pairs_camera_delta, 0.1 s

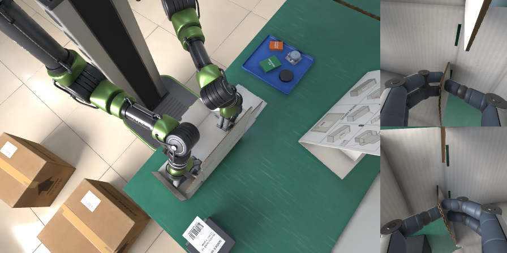R 2 172 790, 30 37 88, 64 -76 11, 0, tips 0 -8 129, 12 6 129, -12 11 131. L 154 -4 839, 13 60 79, 67 -64 38, 0, tips 0 9 128, 12 -7 131, -12 -6 129. Base. Camera 846, -11 -32 -94

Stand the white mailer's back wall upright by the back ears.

R: position x=-6 y=+9 z=+0 rotation rx=-0.2 ry=-0.2 rz=-0.3 thumb thumb_x=+0 thumb_y=+6 thumb_z=-3 index index_x=+0 index_y=-4 index_z=-2 middle middle_x=+0 middle_y=-11 middle_z=-6 | L: position x=-9 y=+6 z=+3 rotation rx=+0.1 ry=-0.6 rz=-0.8 thumb thumb_x=+0 thumb_y=-4 thumb_z=-1 index index_x=+0 index_y=+6 index_z=-4 middle middle_x=+0 middle_y=+3 middle_z=-1 | base forward=+0 left=+0 turn_left=+0.0
